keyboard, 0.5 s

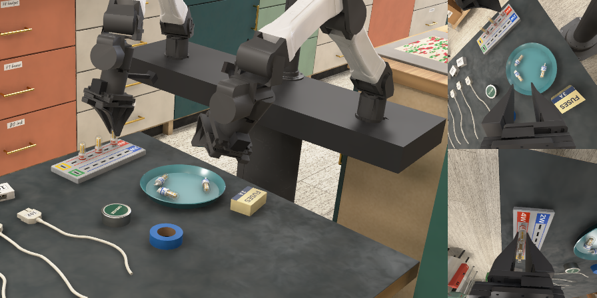R -195 645 1481, -18 96 -21, 78 1 -62, 15. L 2 568 1275, -44 86 27, 86 32 40, 34. Camera 697, 3 41 91, 100 -8 0

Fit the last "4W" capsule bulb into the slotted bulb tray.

R> f6 i1 x4
